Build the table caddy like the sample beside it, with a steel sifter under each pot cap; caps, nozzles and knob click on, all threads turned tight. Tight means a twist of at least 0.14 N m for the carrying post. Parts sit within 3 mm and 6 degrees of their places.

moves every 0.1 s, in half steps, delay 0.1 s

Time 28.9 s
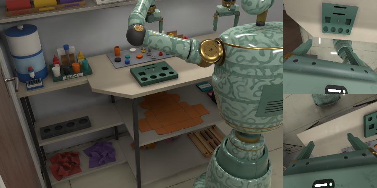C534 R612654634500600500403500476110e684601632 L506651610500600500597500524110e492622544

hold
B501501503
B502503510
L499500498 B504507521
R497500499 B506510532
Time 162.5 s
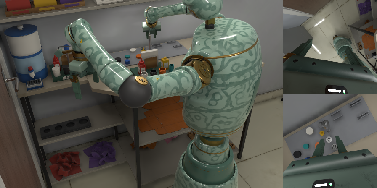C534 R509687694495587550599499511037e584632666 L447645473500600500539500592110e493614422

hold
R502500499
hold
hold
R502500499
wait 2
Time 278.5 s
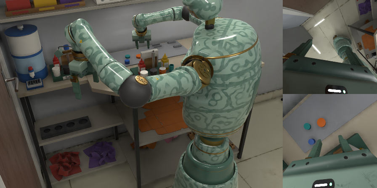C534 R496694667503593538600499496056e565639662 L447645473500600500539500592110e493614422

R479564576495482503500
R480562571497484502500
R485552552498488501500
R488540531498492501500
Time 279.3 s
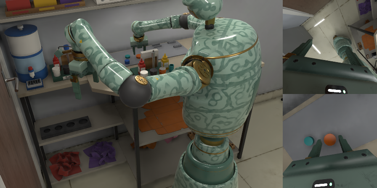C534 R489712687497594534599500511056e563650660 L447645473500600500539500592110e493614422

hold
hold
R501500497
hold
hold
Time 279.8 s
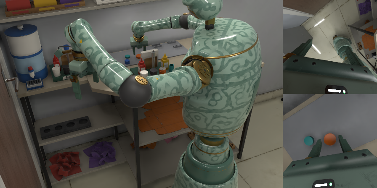C534 R489713687496594534599500511056e563650660 L447645473500600500539500592110e493614422

hold
R502512499
R501522497
R502526499
R500524500
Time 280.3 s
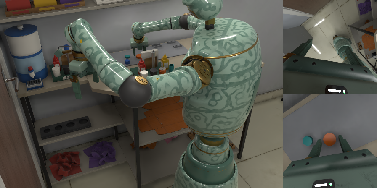C534 R489715687496594534599500511056e563651660 L447645473500600500539500592110e493614422

R502516499
R501506497
R500502500500500500460
R500502500500500500460
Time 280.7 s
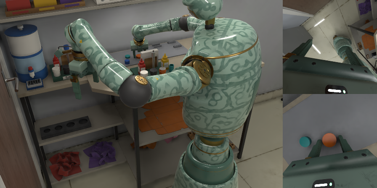C534 R489718687496594534599500511056e563653659 L447645473500600500539500592110e493614422

R502500499500500500460
R502500499500500500490
R502498499500500500490
R502482496500500500490
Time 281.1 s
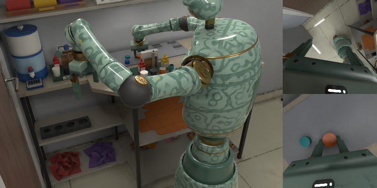C534 R489719687496594534599500511043e563653659 L447645473500600500539500592110e493614422

R505460490500502500500e507476507
R515440467500508500500
R525430442502512499500
R530428427502514499500
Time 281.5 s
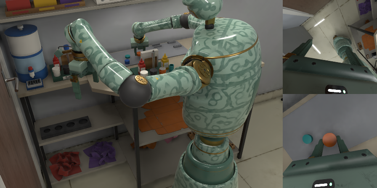C534 R491711683497594534600501509043e565649661 L447645473500600500539500592110e493614422

R533428424499516498500
R535428422499516498500
R534426421499516498500
R534428421499516498500
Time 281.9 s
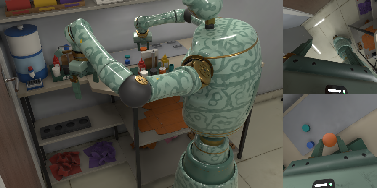C534 R497696668500594535600501498043e569641663 L447645473500600500539500592110e493614422

R534430418499518498500
R537436414500518500500
R537444411500518500500
R540456405499520498500
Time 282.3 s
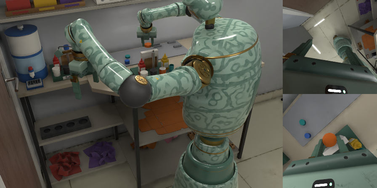C534 R505682651504594534599501486043e569631663 L447645473500600500539500592110e493614422

R542468399499522498500
R542486397499522498500
R541506402499520498500
R536542417499516498500
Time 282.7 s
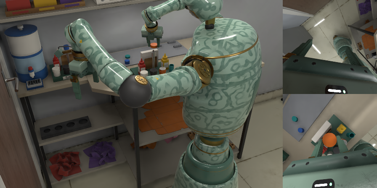C534 R514676631509594533596501472043e564620660 L447645473500600500539500592110e493614422

R529574433500514500500
R523590446500512500500
R519588455498508501500
R516572469498506501500
